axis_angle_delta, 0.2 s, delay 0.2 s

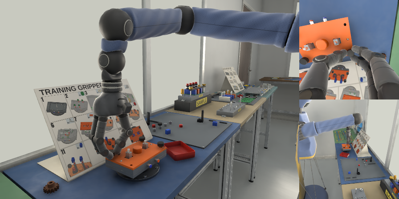R 622 251 79, 1 4 -100, 24 97 4, 10, tips 0 -17 177, 15 17 179, -15 15 178. Base. Camera 185 647 342, 59 -79 -19, -80 -60 -1

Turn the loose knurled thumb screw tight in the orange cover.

position: -0.2 0.1 0.0; rotation: -0.01 0.01 -1.00 40.6; gripper: 0.0; thumb: 0.0 1.3 -0.6; index: 0.0 -1.3 -0.5; middle: 0.0 -1.1 -0.4
base: 0.0 0.0 0.0
